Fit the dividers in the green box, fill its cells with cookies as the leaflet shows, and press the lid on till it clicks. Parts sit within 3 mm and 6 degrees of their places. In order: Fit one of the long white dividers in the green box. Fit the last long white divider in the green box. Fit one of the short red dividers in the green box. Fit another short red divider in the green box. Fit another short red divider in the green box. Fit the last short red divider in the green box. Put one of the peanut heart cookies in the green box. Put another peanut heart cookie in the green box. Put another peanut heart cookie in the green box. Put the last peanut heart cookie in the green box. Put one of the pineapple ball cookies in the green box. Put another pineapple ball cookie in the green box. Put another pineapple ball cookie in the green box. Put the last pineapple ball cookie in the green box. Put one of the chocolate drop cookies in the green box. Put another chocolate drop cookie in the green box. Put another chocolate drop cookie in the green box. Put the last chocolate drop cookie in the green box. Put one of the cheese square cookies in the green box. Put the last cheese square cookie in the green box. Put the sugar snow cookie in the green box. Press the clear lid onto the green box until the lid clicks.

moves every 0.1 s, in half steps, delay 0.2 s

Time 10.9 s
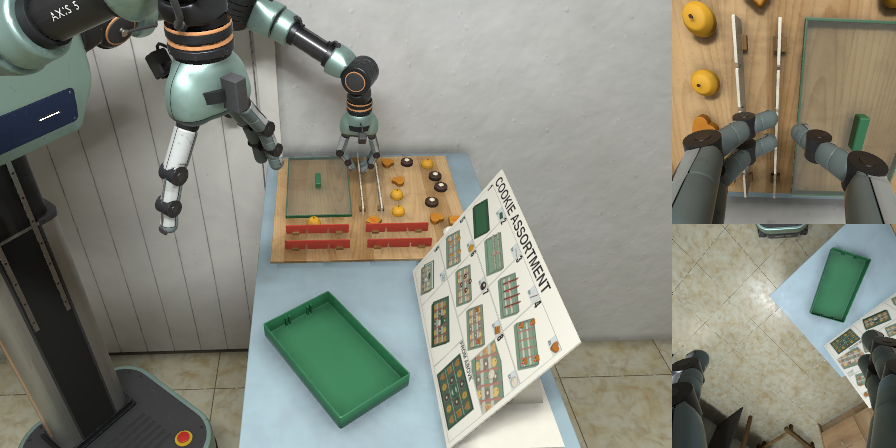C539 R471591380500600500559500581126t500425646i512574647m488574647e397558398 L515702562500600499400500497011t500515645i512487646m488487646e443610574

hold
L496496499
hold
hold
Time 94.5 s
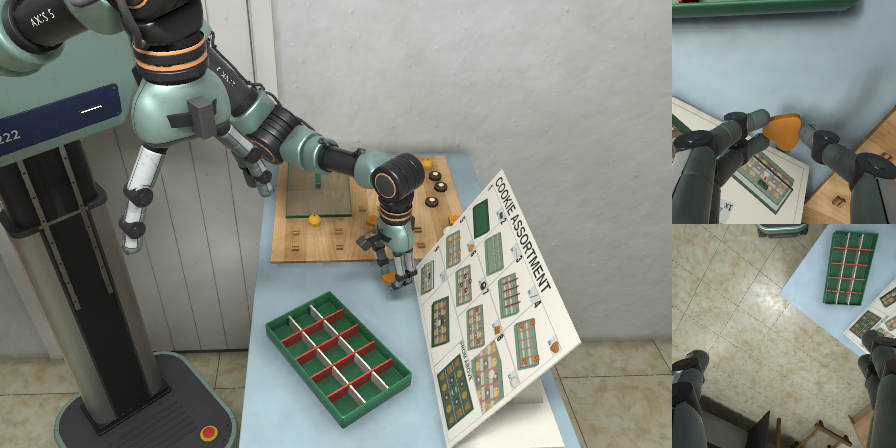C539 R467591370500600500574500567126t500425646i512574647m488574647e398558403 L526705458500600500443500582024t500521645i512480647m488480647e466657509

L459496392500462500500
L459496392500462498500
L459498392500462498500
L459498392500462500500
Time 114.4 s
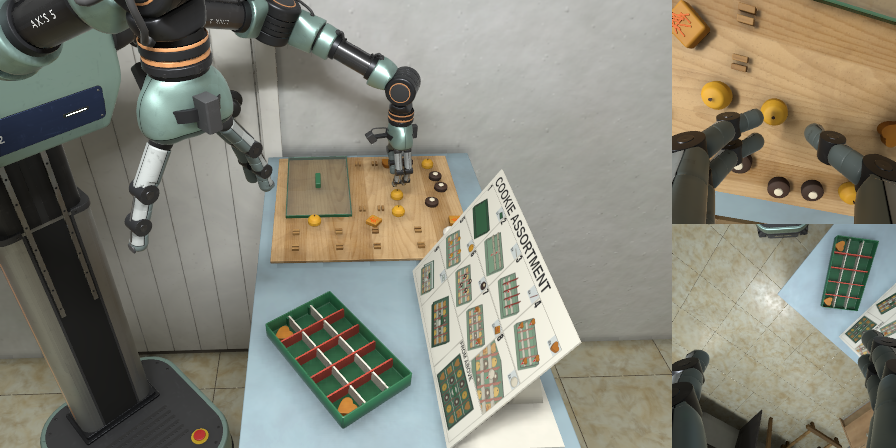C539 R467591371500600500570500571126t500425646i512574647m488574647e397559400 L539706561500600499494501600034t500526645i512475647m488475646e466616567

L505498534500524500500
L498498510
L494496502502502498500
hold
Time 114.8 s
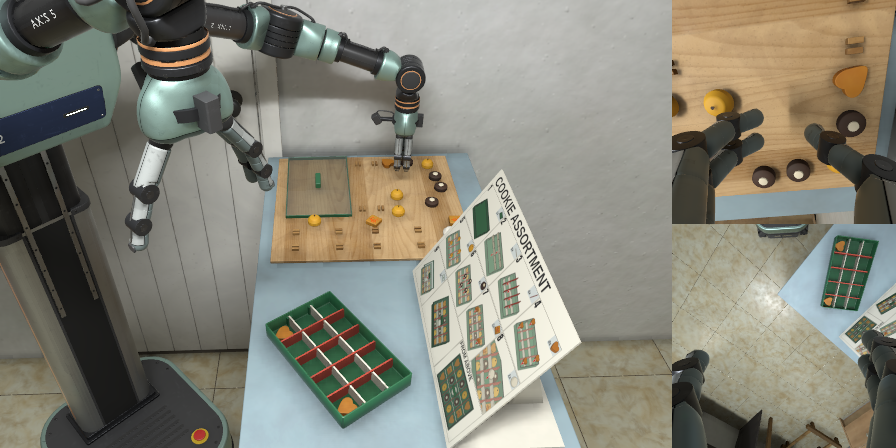C539 R467591371500600500570500571126t500425646i512574647m488574647e397559400 L542706570499600499514501599034t500526645i512475647m488475646e467620563

hold
hold
hold
L496496498
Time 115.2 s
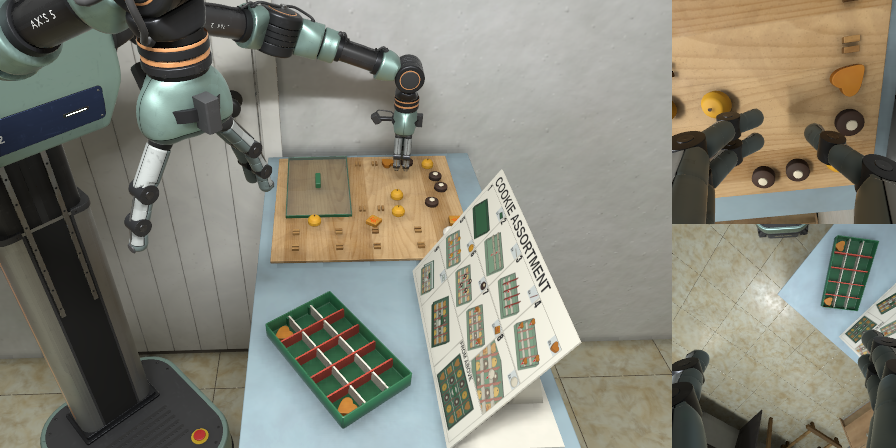C539 R467591371500600500570500571126t500425646i512574647m488574647e397559400 L542706570500600500515500599034t500526645i512475647m488475646e467619564

L494496498
hold
hold
hold
B499501504
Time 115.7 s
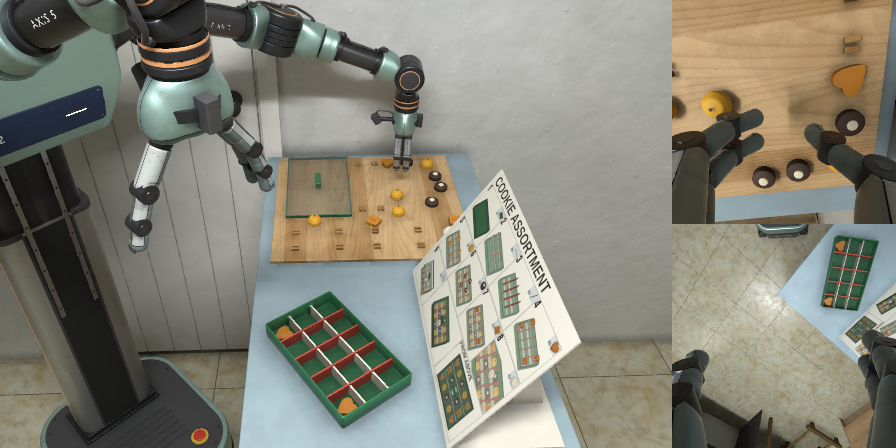C539 R467591371500600500570500571126t500425646i512574647m488574647e397559400 L542706570500600500515500599034t500526645i512475647m488475646e467619564

B496504515
B493507529
B492507533
L496500506 B495505522
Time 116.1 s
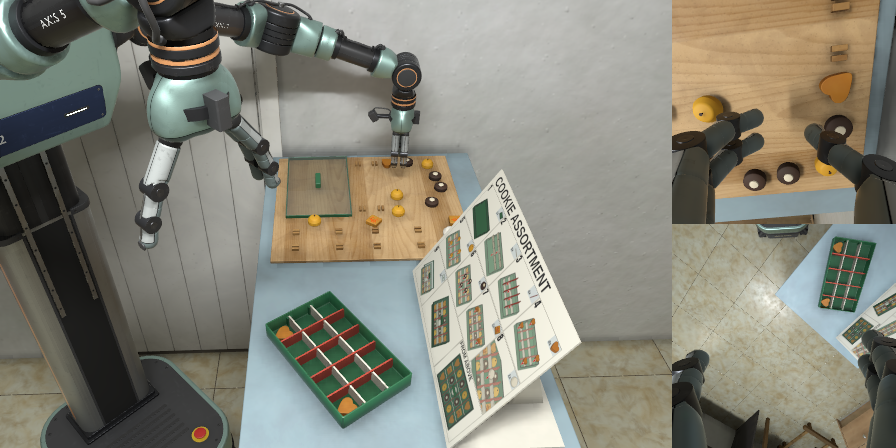C539 R472592376500600501567500574126t500425646i512574647m488574647e400559404 L538705578500600501511499599034t500526645i512475647m488475646e463619570

hold
hold
hold
hold
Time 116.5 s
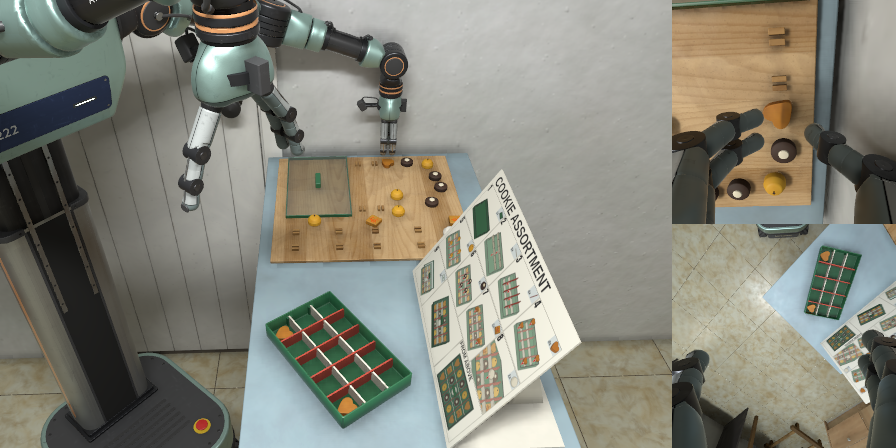C539 R476591386500600499564501577126t500425646i512574647m488574647e403559407 L534706589500600500507500600034t500526645i512475647m488475646e460619577

hold
hold
hold
hold
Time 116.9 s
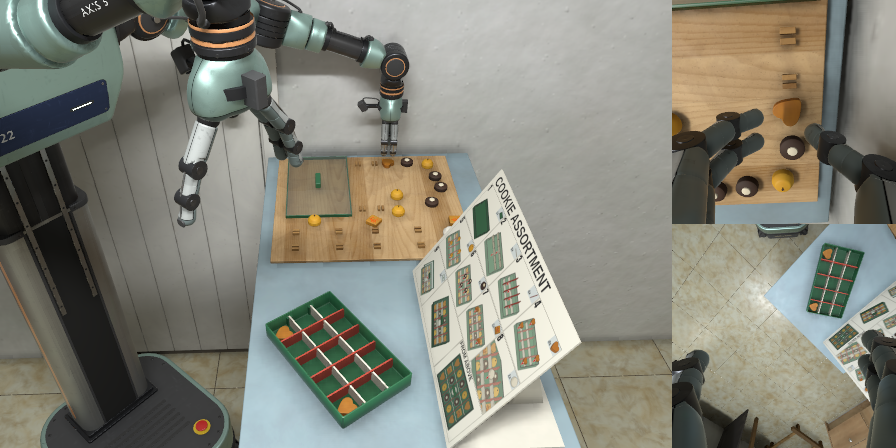C539 R476591384500600500564500577126t500425646i512574647m488574647e403558407 L534706588500600500507500600034t500526645i512475647m488475646e460619576

hold
R492502495 L494496495
L494504497
L494514501
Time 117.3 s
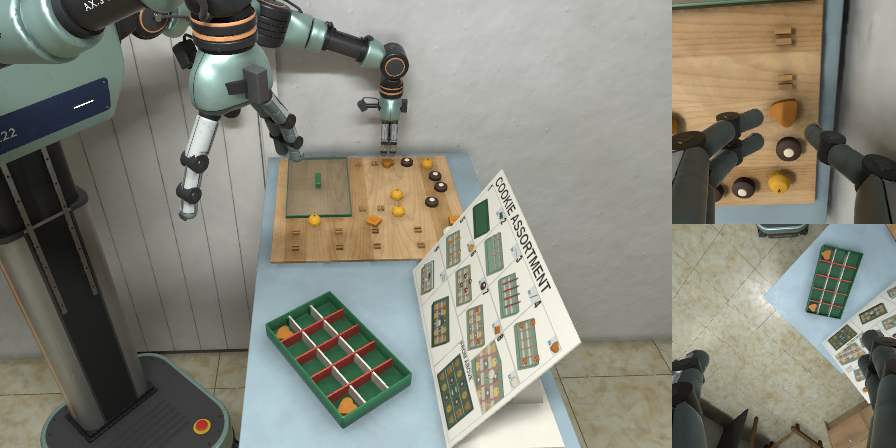C539 R476592384500600500564500577126t500425646i512574647m488574647e403559407 L534706588500600500507500600034t500526645i512475647m488475646e460619576

L496522502
L496526502
L496530498
L496532498
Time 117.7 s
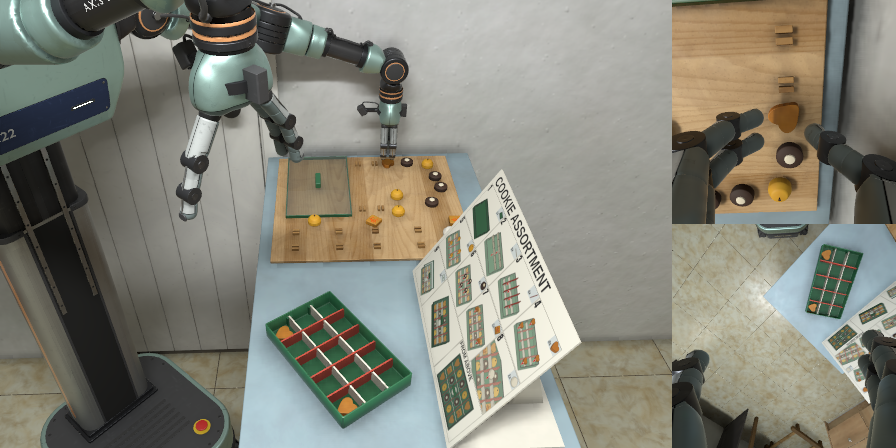C539 R476591385500600500564500577126t500425646i512574647m488574647e403559407 L534711588500600500507500600034t500526645i512475647m488475646e460623573

L496526498
L496518500
L496508500
hold
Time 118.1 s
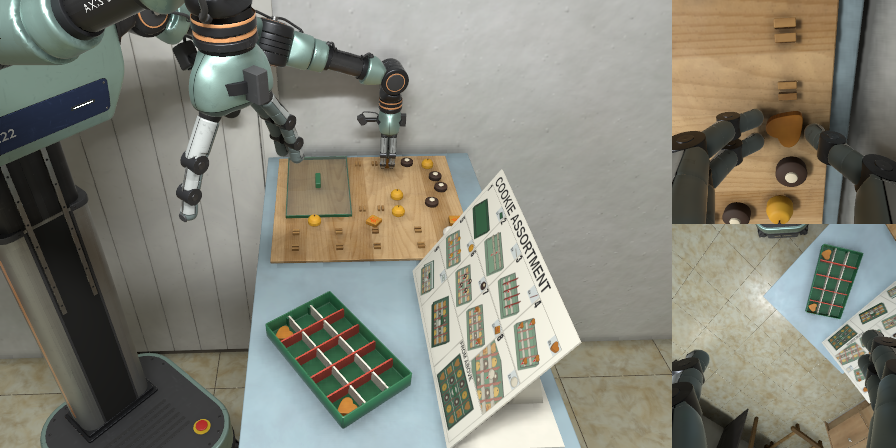C539 R476591384500600500564500577126t500425646i512574647m488574647e403559407 L534717588500600500507500600034t500526645i512475647m488475646e462628568

hold
Lt500497500i500504500m500503500
Lt500496500i500505500m500504500
Lt500496500m500504500
Lt500496500i500505500m500504500
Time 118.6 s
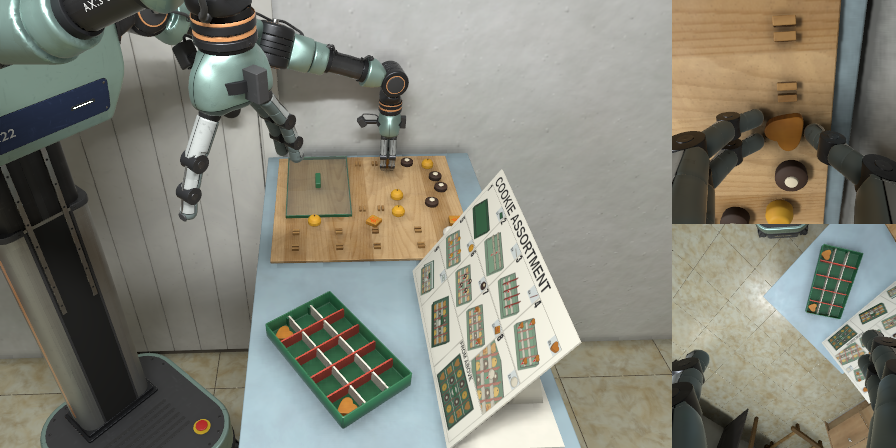C539 R476591384500600500564500577126t500425646i512574647m488574647e403558407 L534717588500600500507500600032t500525645i512476647m488476646e463628567

Lt500496500i500505500m500504500
Lt500501500i500505500m500504500
Lt500498499i500502499m500501499
Lt500496499
Li500501499m500501500
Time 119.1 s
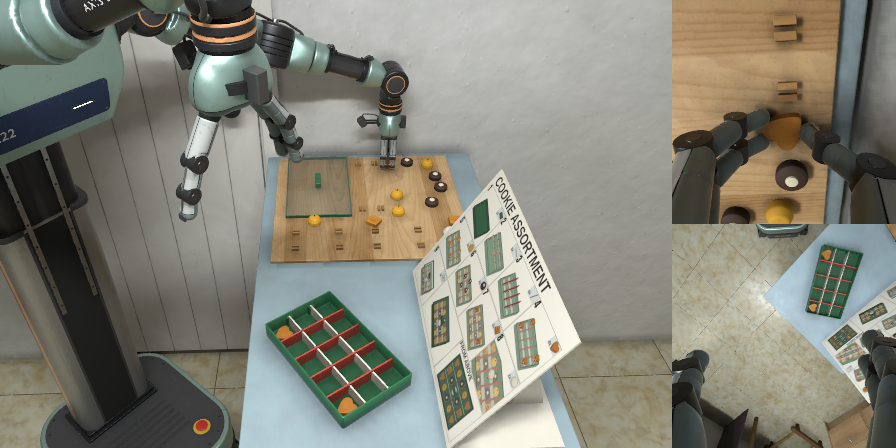C539 R476591384500600500564500577126t500425646i512574647m488574647e403559407 L534717588500600500507500600025t500523646i512481647m488481647e463628567

hold
Li500503500
hold
hold
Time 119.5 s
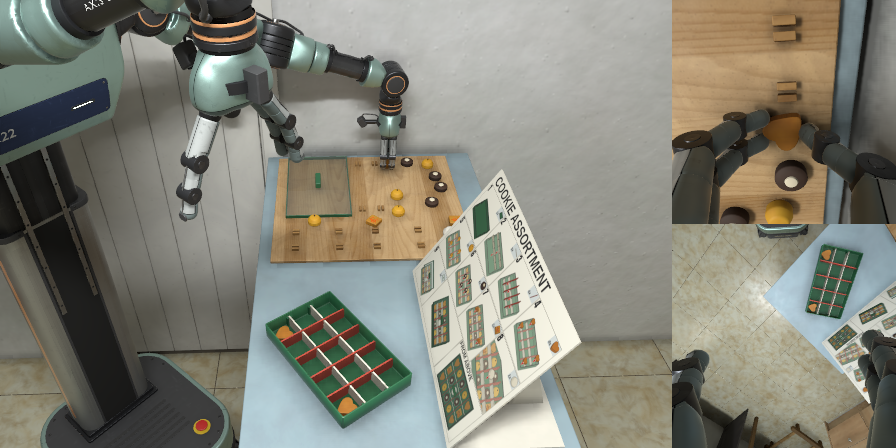C539 R476591384500600500564500577126t500425646i512574647m488574647e403559407 L534717588500600500507500600025t500521645i512480647m488480647e463628567

L496476500
L494454495
R492498501 L492442479500494500500
L486448454500486500500
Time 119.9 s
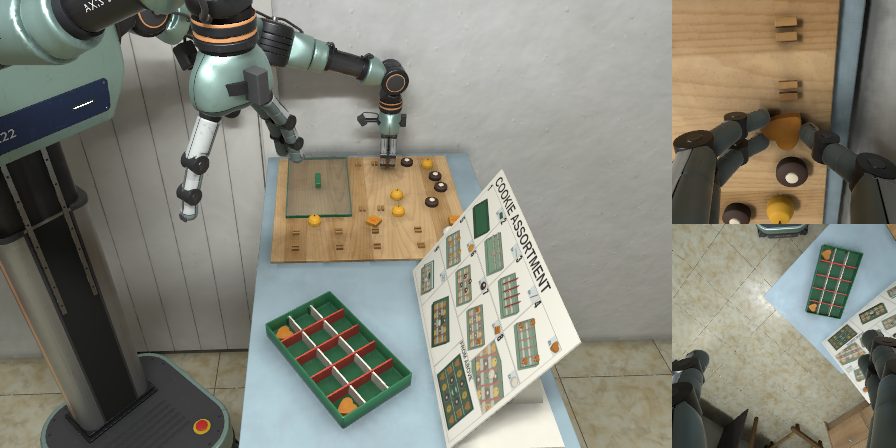C539 R476591384500600500564500577126t500425646i512574647m488574647e403559407 L534713588500600500507500600024t500521645i512480647m488480647e461625571

L482462422500478500500
L476476397500472500500
L473488389498468500500
L475492387498466500500
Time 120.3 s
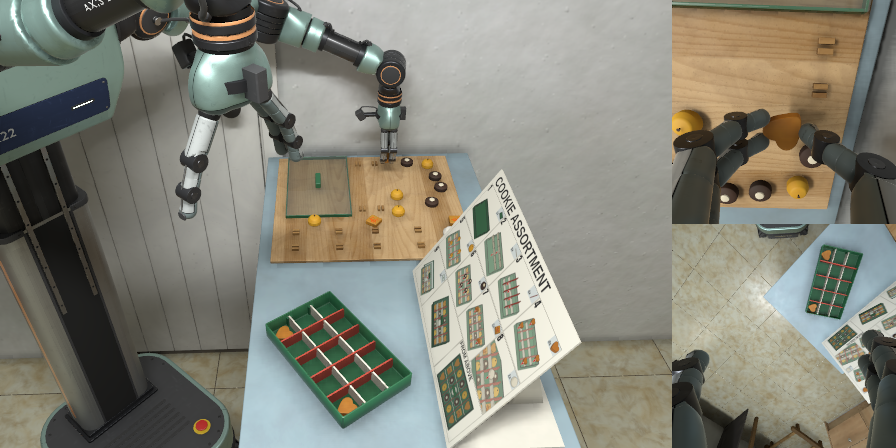C539 R475591384500600500564500577126t500425646i512574647m488574647e404559407 L531706570500600501490499599024t500521645i512480647m488480647e458615579

L477496389498468500500
L477496387498468500500
L473496387498466500500
L473496391500466500500
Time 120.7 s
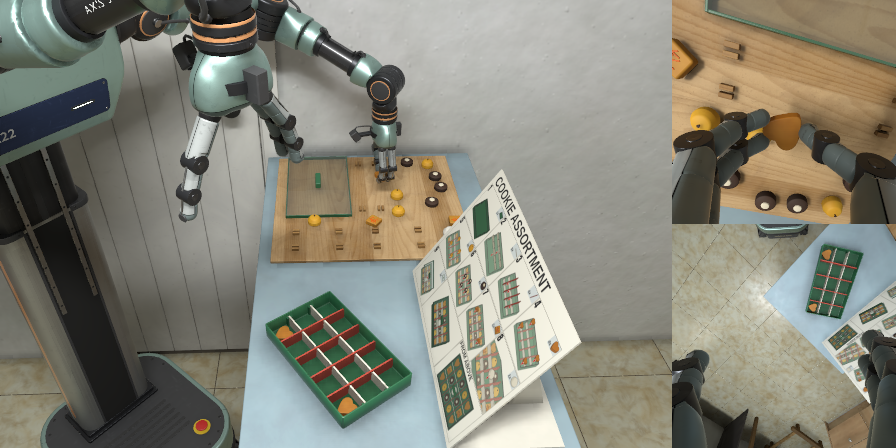C539 R476591384500600500564500577126t500425646i512574647m488574647e404559407 L527706550500600500470500595024t500521645i512480647m488480647e458618579

L473496391500468500500
L471498387498468500500
L469498390498468500500
L466498392500468500500
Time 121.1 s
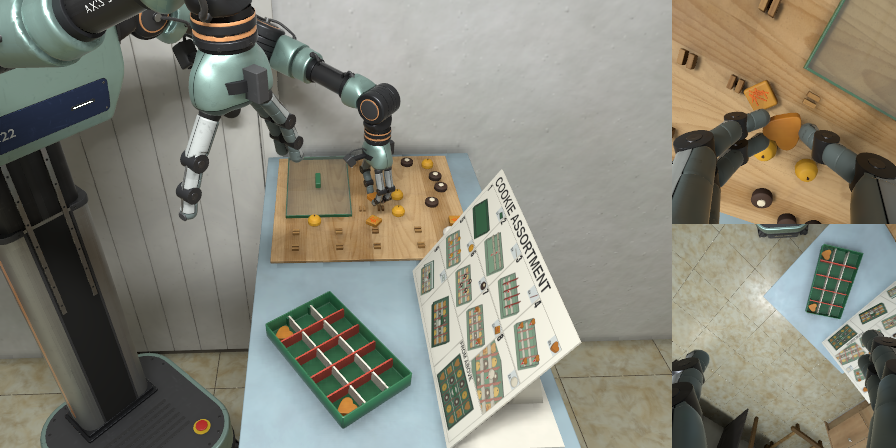C539 R476591384500600500564500577126t500425646i512574647m488574647e404560407 L521705527500600500449500586024t500521645i512480647m488480647e455634571

L465496390500468500500
L463496390500468500500
L461498390500466500500
L458498391500466500500
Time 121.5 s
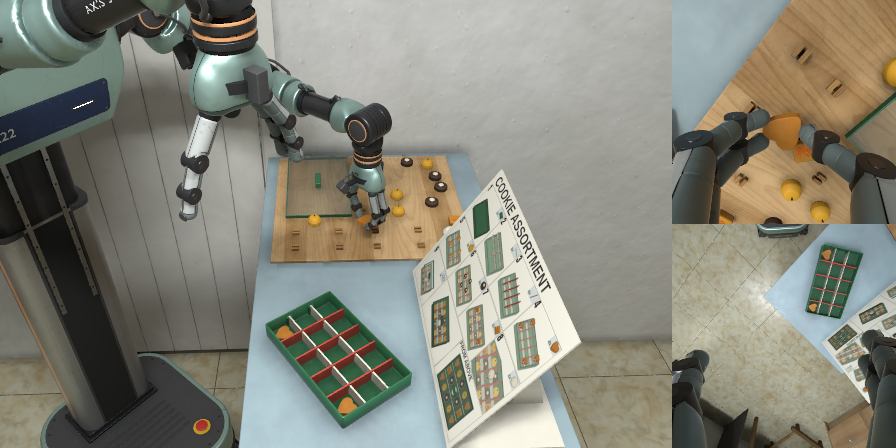C539 R476591384500600500564500577126t500425646i512574647m488574647e404560407 L514705502500600500428500570024t500521645i512480647m488480647e452650555

L458498393500468500500
L458498393500468500500
L456498391500468500500
L456498393500468500500
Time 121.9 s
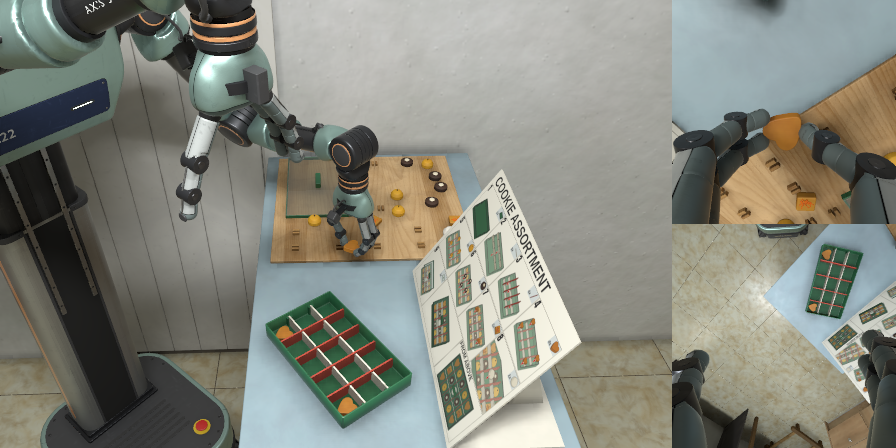C539 R476591384500600500564500577126t500425646i512574647m488574647e404560407 L505706480500600500414500551024t500521645i512480647m488480647e446661533

L458500397500468500500
L459504402500470500500
L466510420500476500500i500503499m500503499
L475512445500484498500
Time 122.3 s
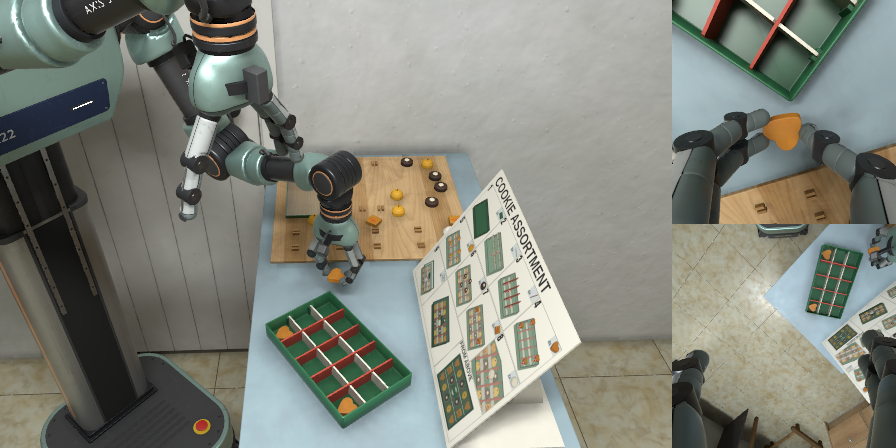C539 R476591384500600500564500577126t500425646i512574647m488574647e404560407 L497706459499600500405500531024t500521645i512480647m488480647e438665511

L486508475500492498500
L495504493
hold
hold
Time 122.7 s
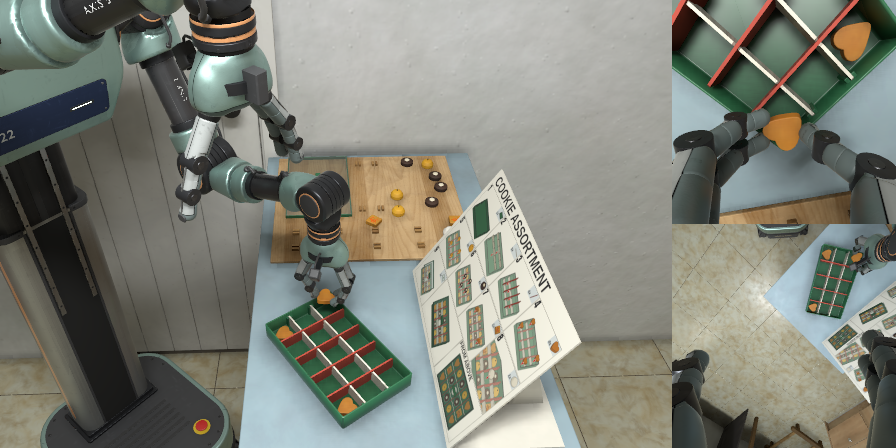C539 R476591384500600500564500577126t500425646i512574647m488574647e404560407 L495708454500600500403500526024t500521645i512480647m488480647e435665504

hold
hold
hold
L500498502
hold
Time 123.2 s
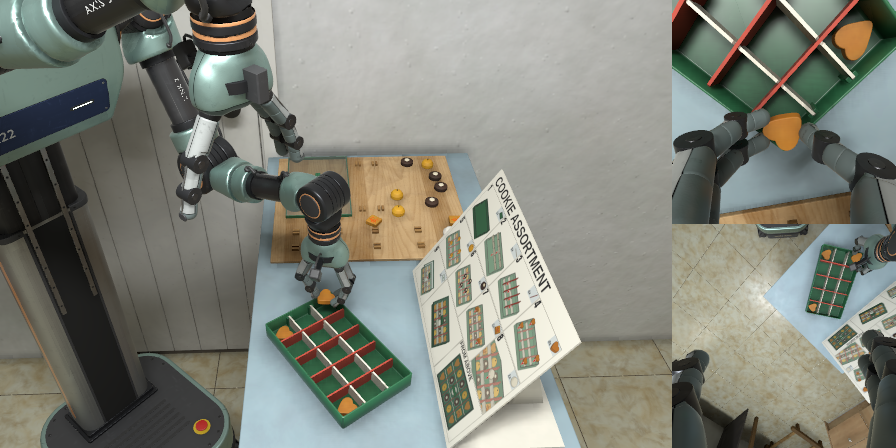C539 R476591384500600500564500577126t500425646i512574647m488574647e404560407 L495708454500600500403500526024t500522645i512480647m488480647e435665504

hold
hold
L498504500500498500500
L500510500
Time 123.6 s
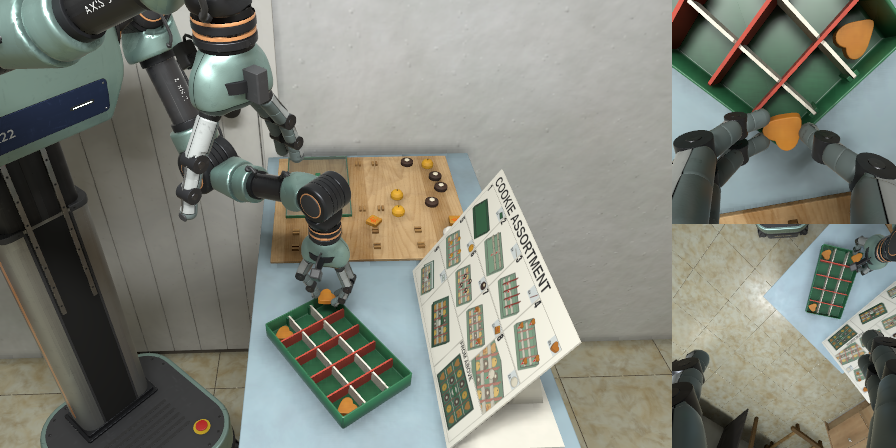C539 R476591384500600500564500577126t500425646i512574647m488574647e404560407 L496708454500600500403500526024t500522645i512480647m488480647e435665504

L500510500500498500500
L498506502t500498499i500502499m500502499
Lt500499500i500501500m500501500
Lt500501500i500499500m500499500
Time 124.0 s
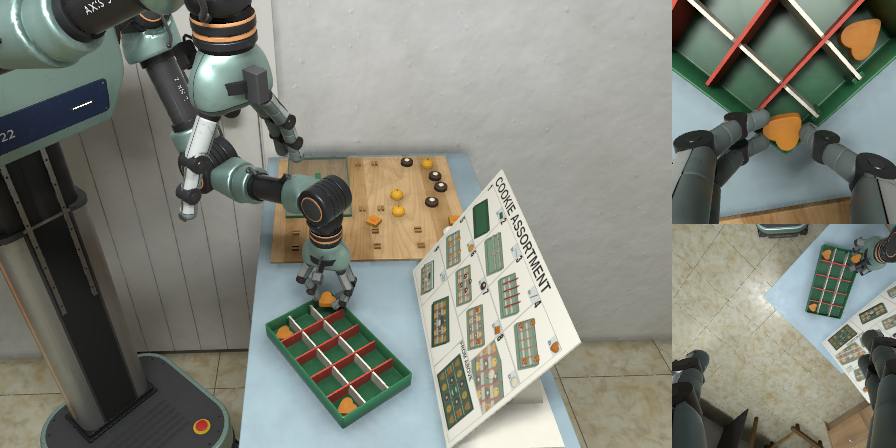C539 R476591384500600500564500577126t500425646i512574647m488574647e404560407 L496710454500600500403500525024t500522645i512480647m488480647e435665504

L498498500t500502500i500498500m500497500
L498498500t500503500i500496500m500496500
Lt500504500i500495500m500495500
Lt500506500i500493500m500494500
Lm500495500
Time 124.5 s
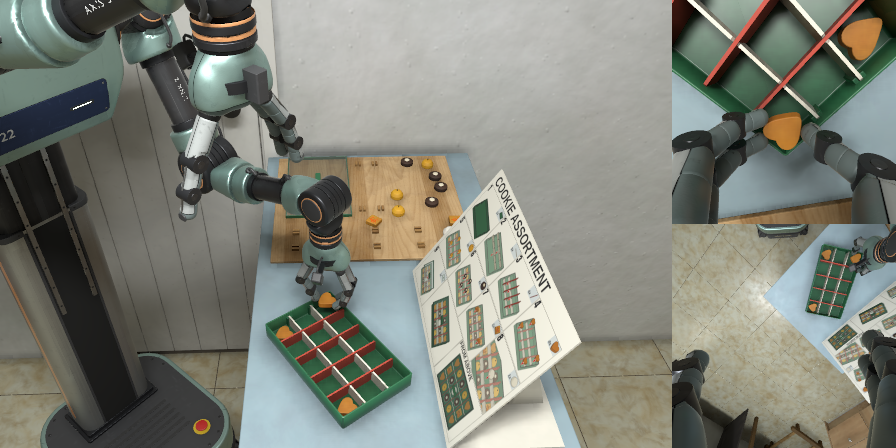C539 R476591384500600500564500577126t500425646i512574647m488574647e404560407 L496711454500600500403500525031t500525646i512476647m488476647e435665504

hold
hold
hold
hold
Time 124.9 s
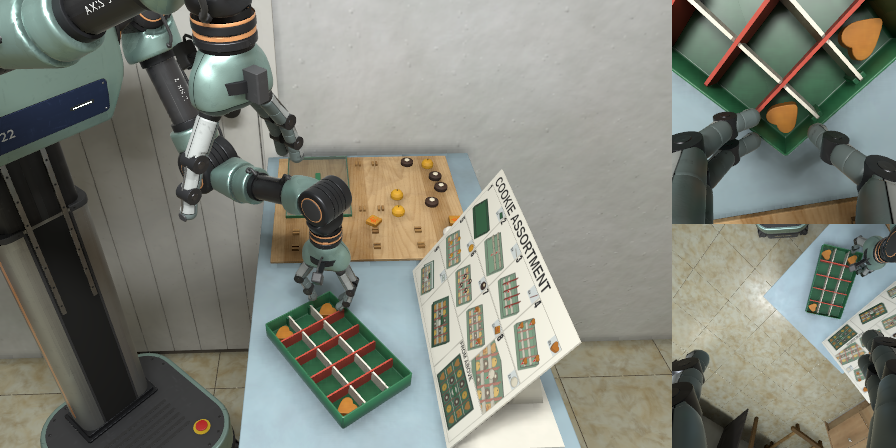C539 R476591384500600500564500577126t500425646i512574647m488574647e404560407 L496711454500600500403500525041t500530646i512471647m488472647e435665504

L503484512500492500500t500499500i500502500m500501500
L507470527500482500500t500496499i500504499m500503499
L519472554500462500500t500496500m500504500
L530482579500446500500t500498500m500502500
L539490598500434500500t500497500i500503500m500502500
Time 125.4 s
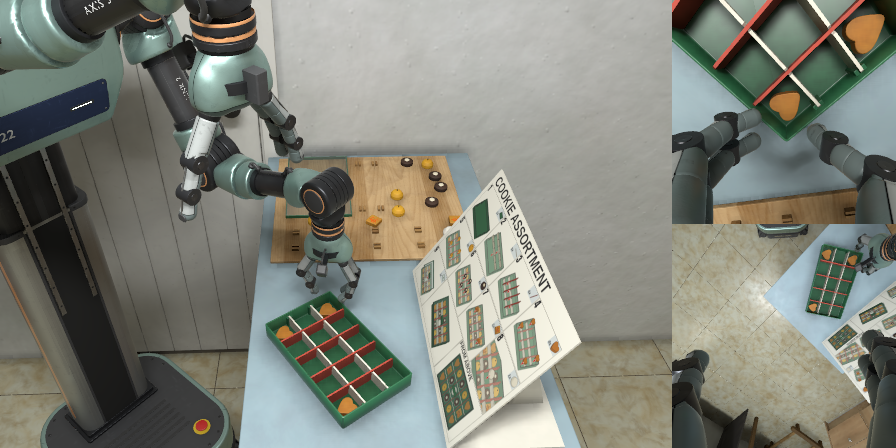C539 R476591384500600500564500577126t500425646i512574647m488574647e404560407 L498707459500600500401500511036t500527645i512474646m488474646e438665509

L540494604500430500500t500499500i500501500m500501500
L540496606500426500500t500497500i500502500m500503500
L540498604500426500500t500499500m500501500
L540498604500426500500t500497500i500502500m500502500
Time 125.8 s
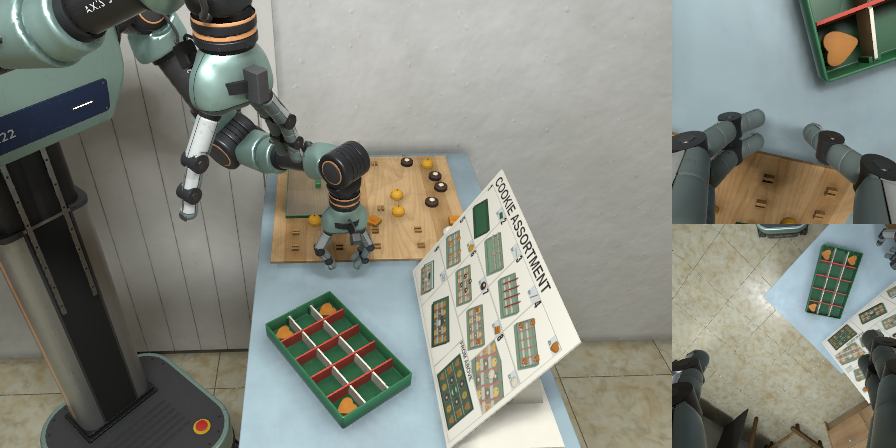C539 R476591384500600500564500577126t500425646i512574647m488574647e404560407 L508706483500600500409500458031t500524645i512476646m488476646e446662530

L538498604500426500500t500501500i500500501m500500501
L538496602500428500500t500501500m500500501
L538496602500428500500i500499500m500499500
L538498604500428500500m500500499
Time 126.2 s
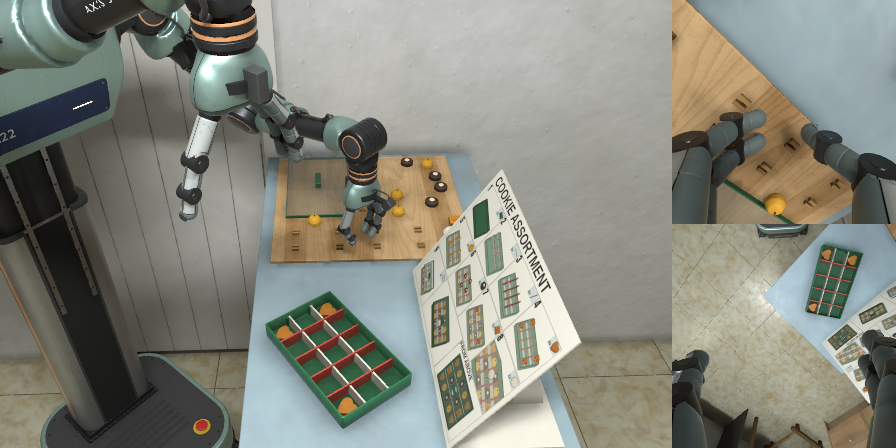C539 R476591384500600500564500577126t500425646i512574647m488574647e404560407 L516706504500600500442500418031t500524645i512477647m488476647e452652550

L540498604500426500500
L540498604500426498500
L538496604500428498500
L538496604500428500500
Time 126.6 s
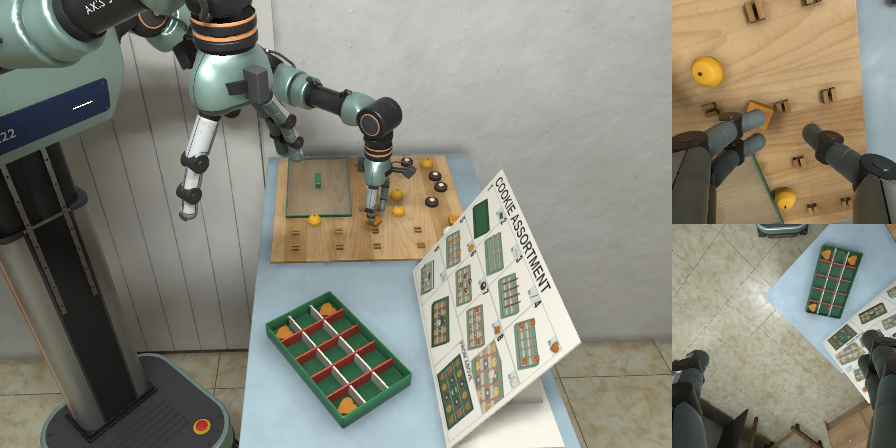C539 R476591384500600500564500577126t500425646i512574647m488574647e404560407 L524706523500600500485500401031t500525645i512476646m488477646e456639564

L538496602500430500500
L538498602502430500500
L538498602502428500500
L538496600502428498500
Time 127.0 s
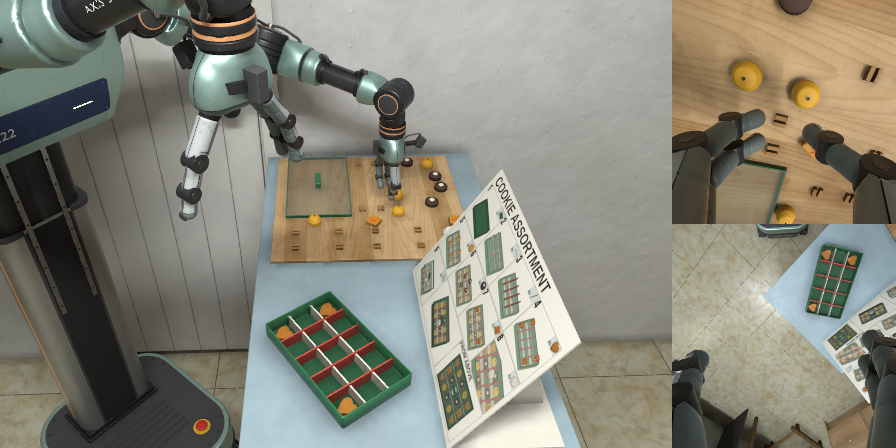C539 R476591384500600500564500577126t500425646i512574647m488574647e404560407 L533706544499600500536500407031t500525645i512476646m488477646e459630569

L535496596502432498500
L528496579500446498500
L519498556500462498500
L507498529502480500500
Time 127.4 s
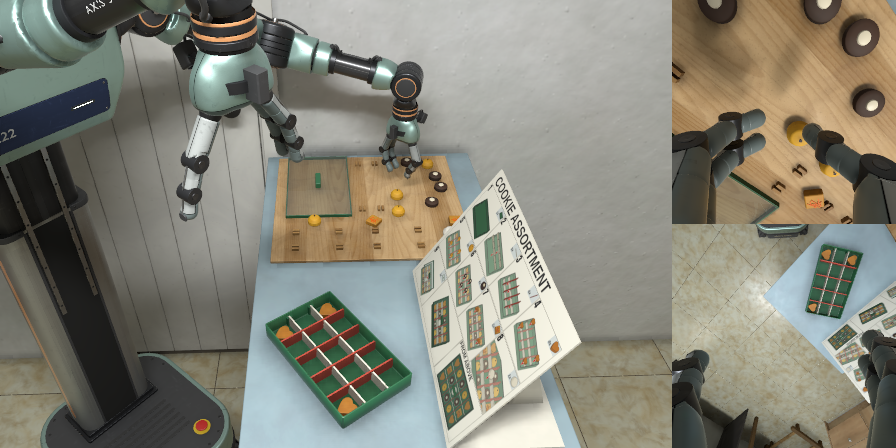C539 R476591384500600500564500577126t500425646i512574647m488574647e404560407 L541706564500600499574500433031t500525645i512476646m488477646e464628567

L499498510502492500500
L496496500
hold
hold
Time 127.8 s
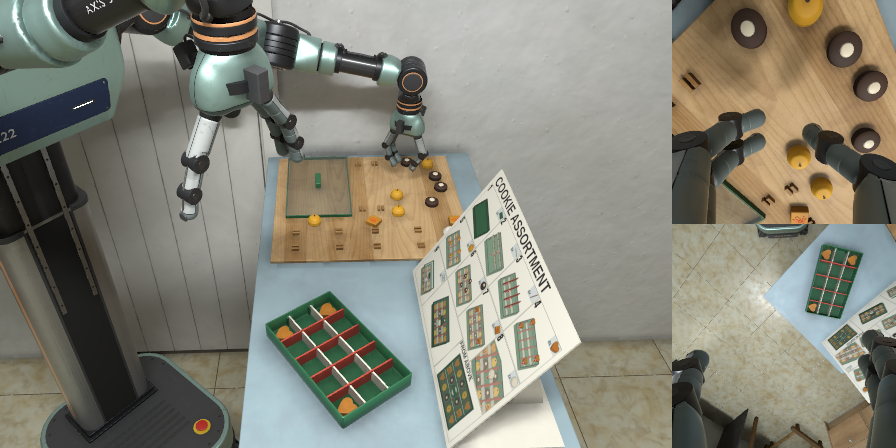C539 R476591384500600500564500577126t500425646i512574647m488574647e404560407 L543706567500600500580500440031t500525645i512476646m488477646e465628565

hold
hold
L494494499
hold
hold
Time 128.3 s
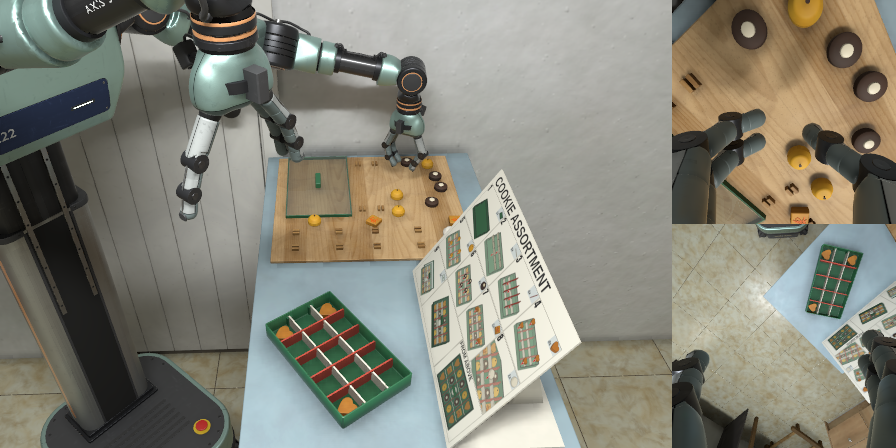C539 R476591384500600500564500577126t500425646i512574647m488574647e404560407 L543706567500600500580500440031t500525645i512476646m488477646e465628565

hold
B500500499
B504501490
B512501473
B520502455
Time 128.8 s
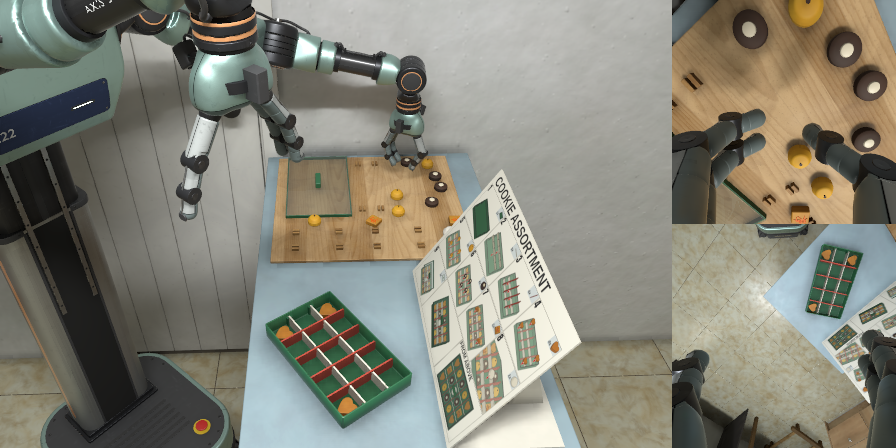C539 R475591384500600500564500577126t500425646i512574647m488574647e403560406 L543706567500600500580500440031t500525645i512476646m488477646e466628564

B526502442
B529502436
B529501437
B525501445
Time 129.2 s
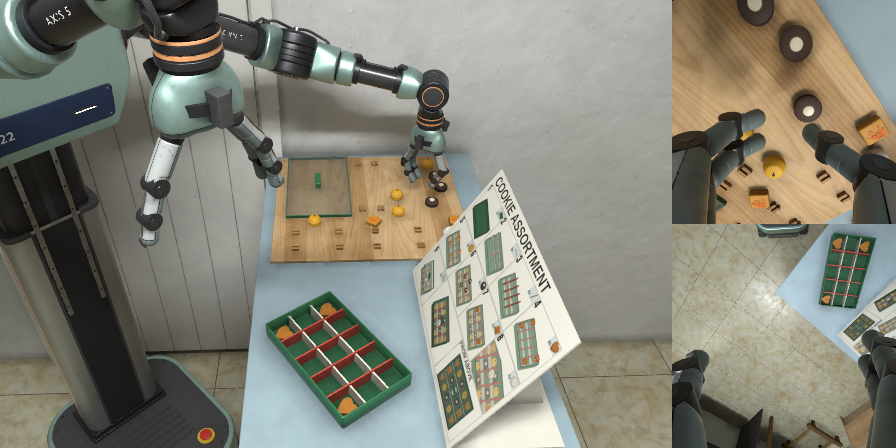C539 R467591364500600500574500567126t500425646i512574647m488574647e399560394 L559706537500600500571500430031t500525645i512476646m488476646e484628541

B518501458
B508501479
hold
hold
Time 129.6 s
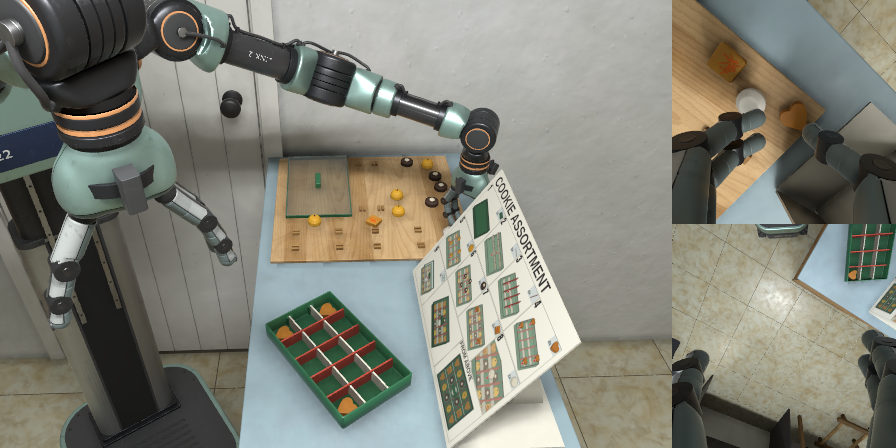C539 R457592342500600501583500556126t500425646i512574647m488574647e393559385 L572705500500600501560501420031t500525645i512476646m488477646e496628521

hold
hold
hold
hold
